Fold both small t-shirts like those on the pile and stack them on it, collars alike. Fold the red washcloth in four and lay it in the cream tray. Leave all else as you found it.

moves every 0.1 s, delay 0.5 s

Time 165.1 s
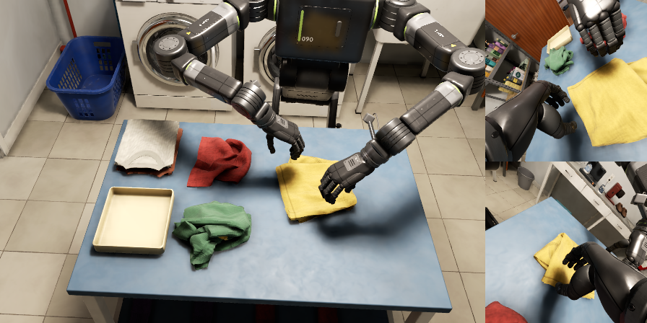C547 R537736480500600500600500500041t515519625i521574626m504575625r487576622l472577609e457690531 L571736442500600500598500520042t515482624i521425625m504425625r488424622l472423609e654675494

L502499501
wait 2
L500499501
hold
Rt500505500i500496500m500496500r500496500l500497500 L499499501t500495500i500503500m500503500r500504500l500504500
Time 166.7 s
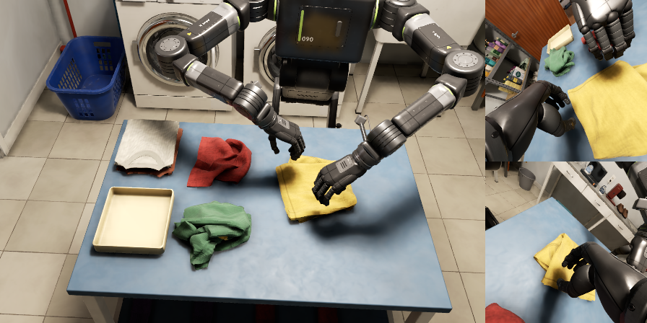C547 R538738481500600500600500502026t515528623i521568625m504570625r487571622l472573609e458690530 L563739442500600500598500522030t515474624i521430626m504429625r488429622l472426609e648675492

R504520501500498500500 L482518500
R503519501499498500500 L487516500
R503516501 L492512500500499500500
R502510501500499500500 L495508501
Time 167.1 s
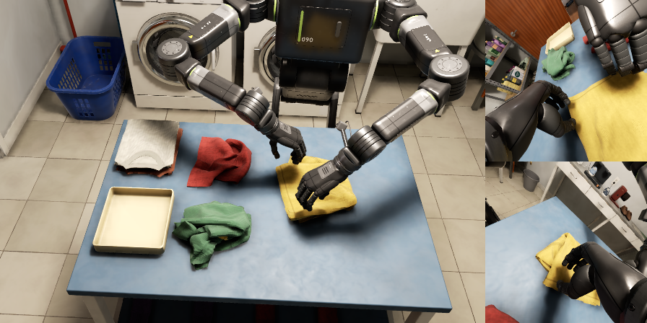C547 R540743481500600500600500505032t515523624i521570625m504571625r487571622l473573609e459693529 L554744441500600500597500523032t515476624i521430625m504430625r488429622l472426609e638679490

R501505501
R501501501
hold
hold
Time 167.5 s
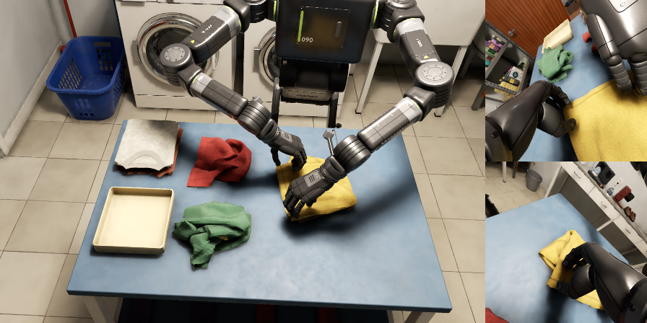C547 R541751481500600500600500508032t515523624i521570625m504571625r487571622l473573609e461697528 L547751441500600500597500523032t515477624i521430625m504430625r488429622l472426609e632683489

L501499500
hold
hold
R500501501 L501501502
R500503501 L501503501
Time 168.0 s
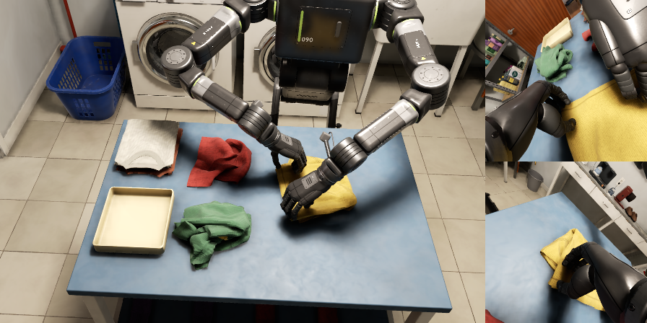C547 R541753481500600500600500508032t515523624i521570625m504571625r487571622l473573609e461697528 L547752441500600500597500524032t515477624i521430625m504430625r488429622l472426609e631684489

R500505501 L501505501
R500506501 L500506501e496503500
R500507501 L501508501e497503500
R500507501 L501507501
R500506501 L501506501
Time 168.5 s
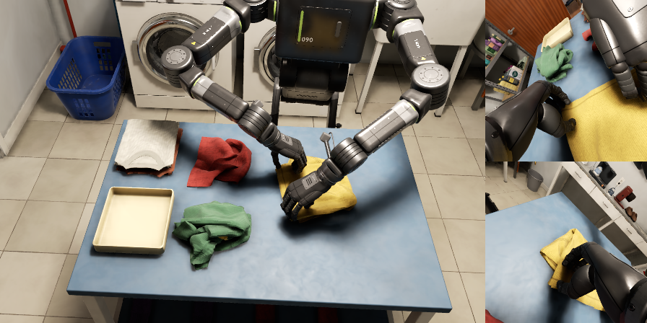C547 R541753481500600500600500508032t515523624i521570625m504571625r487571622l473573609e461698528 L547753441500600500597500524032t515477624i521430625m504430625r488429622l472426609e631685490

R500504501 L500503501
L501502501
hold
Lt500501501
